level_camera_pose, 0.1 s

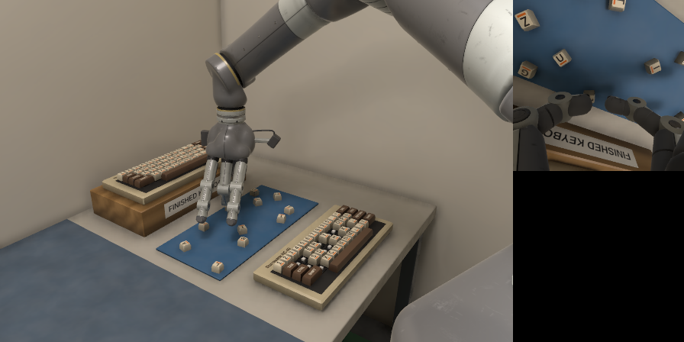R -55 459 875, -1 100 -7, -20 -7 -98, 15, tips 0 -20 158, 30 125 157, 0 18 160, -30 125 157. Camera 497, 0 41 91, 100 0 0
R486615469499600493480493402015t500500500i500500500m500500500r500500500

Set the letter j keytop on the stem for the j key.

R484616472499600494482494402015i500501500
